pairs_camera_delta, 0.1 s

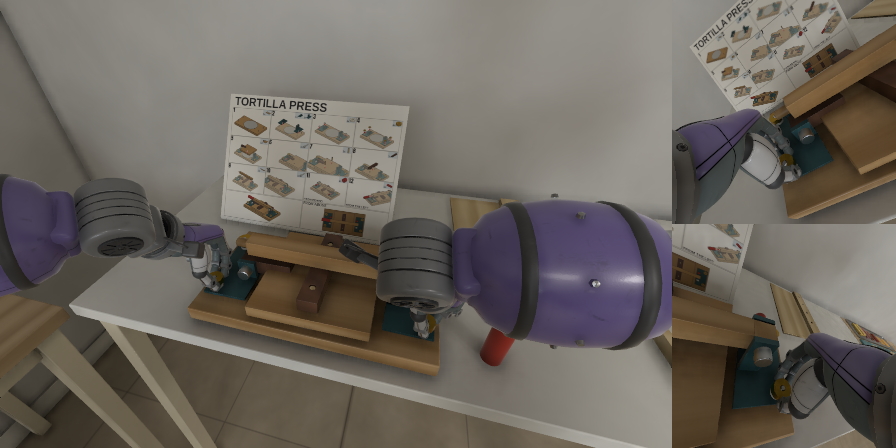R 138 144 462, 0 81 59, 72 -41 56, 18, tips 6 27 123, 25 59 124, 7 61 125, -10 43 56. L -211 92 532, 0 81 59, -16 58 -80, 17, tips 24 -30 124, 25 -61 125, 4 -62 125, -10 -43 56. Base. Camera 444, 0 -81 -59

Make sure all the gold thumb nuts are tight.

R: position x=+0 y=-1 z=-1 rotation rx=+0.0 ry=+3.6 rz=+2.7 grip=-15 thumb thumb_x=+17 thumb_y=+23 thumb_z=-7 index index_x=-3 index_y=-10 index_z=-4 middle middle_x=-1 middle_y=-12 middle_z=-5 ring ring_x=+0 ring_y=-1 ring_z=+0 | L: position x=+0 y=-1 z=+1 rotation rx=+0.0 ry=+4.0 rz=+3.0 grip=-15 thumb thumb_x=-15 thumb_y=-26 thumb_z=-11 index index_x=-2 index_y=+12 index_z=-4 middle middle_x=+2 middle_y=+11 middle_z=-5 ring ring_x=+0 ring_y=+0 ring_z=+0 | base forward=+0 left=+0 turn_left=+0.0
